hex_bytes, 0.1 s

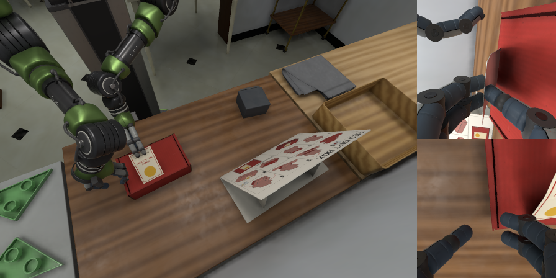R -279 587 156, 1 100 0, 88 0 48, 31, tips 0 -25 146, 12 24 146, -12 24 146. L -215 590 260, 44 44 -78, -21 90 39, 0, tips 0 5 145, 12 -8 146, -12 -7 147. Base. Camera 736, 3 88 47, 100 -3 0

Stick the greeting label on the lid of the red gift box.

8078127FC800800800BFC8008008008008008008008008007F98547F97A58057F8FFF800800800800800800800800800800800800
